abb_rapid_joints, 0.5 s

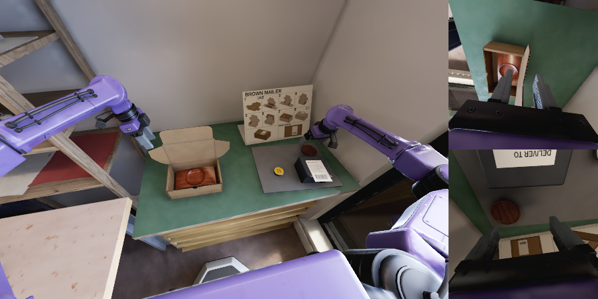R joints 97 76 74 78 -67 -79 27, 555 -546 122, 26 -4 -97, 4 100 -3, 94. L joints 113 37 69 77 -32 -99 -26, 586 189 246, -1 -17 -99, 100 -4 0, 40. Torso joints 830. Base. Head -11 49. Camera 126 -16 664, 65 -13 -75, -20 -98 0
T_ROB_R: MoveAbsJ [96.9,75.6,74.5,78.1,-67.1,-79.0,27.3], vmax, fine, tool0;
T_ROB_R: g_MoveTo 94.0;
T_ROB_L: MoveAbsJ [113.1,37.3,69.0,77.3,-32.0,-99.3,-26.3], vmax, fine, tool0;
T_ROB_L: g_MoveTo 40.1;
Set_torso [830.3];
Set_base [0.0,0.0,0.0];
Set_head [-11.4,48.7];

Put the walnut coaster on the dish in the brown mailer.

T_ROB_R: MoveAbsJ [92.3,71.2,72.0,64.3,-64.2,-70.7,23.7], vmax, fine, tool0;
T_ROB_L: MoveAbsJ [113.2,37.5,69.0,77.4,-32.0,-99.3,-26.3], vmax, fine, tool0;
